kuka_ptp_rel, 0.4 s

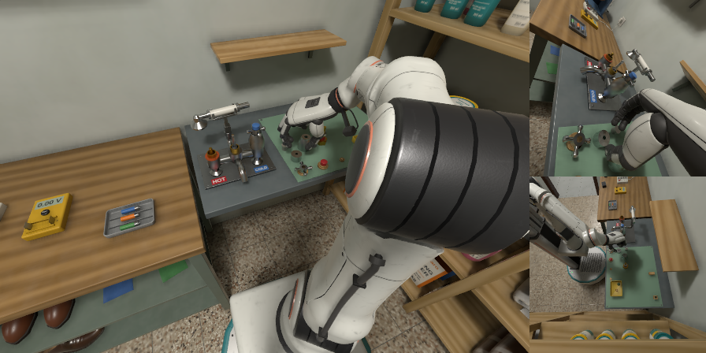R joints 35 -1 111 23 77 -132, 525 -148 940, 20 -8 -98, 59 81 5, 42, tips 21 35 177, 34 98 178, 9 99 178, -14 57 93, -30 56 84. Torso joints 352. Base. Head -17 49. Camera 16 133 1416, 63 -20 -75, -30 -96 0

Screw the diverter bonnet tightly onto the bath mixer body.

PTP_REL {A1 -0.10, A2 0.56, A3 1.01, A4 1.05, A5 -1.47, A6 -0.64}
GRIP(44.4)
